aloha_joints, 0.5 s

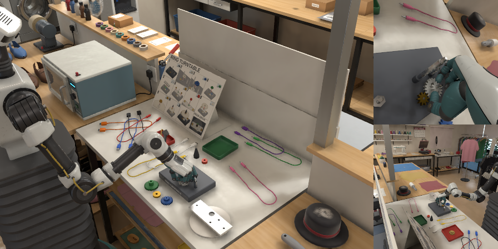R joints 13 14 102 -10 -86 41, 478 -371 899, 0 1 -100, 74 -68 -1, 9, tips 16 29 107, 18 63 107, 7 45 63, -10 43 56, -22 42 51. Torso joints 391. Camera -84 -1423 1955, 41 73 -55, 86 -51 -5
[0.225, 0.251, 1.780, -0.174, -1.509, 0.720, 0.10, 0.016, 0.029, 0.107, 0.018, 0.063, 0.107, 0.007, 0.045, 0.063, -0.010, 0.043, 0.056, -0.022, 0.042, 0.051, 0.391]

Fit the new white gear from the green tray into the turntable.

[0.225, 0.249, 1.773, -0.178, -1.508, 0.721, 0.20, 0.015, 0.022, 0.107, 0.017, 0.070, 0.107, 0.007, 0.044, 0.066, -0.010, 0.042, 0.058, -0.022, 0.041, 0.053, 0.390]
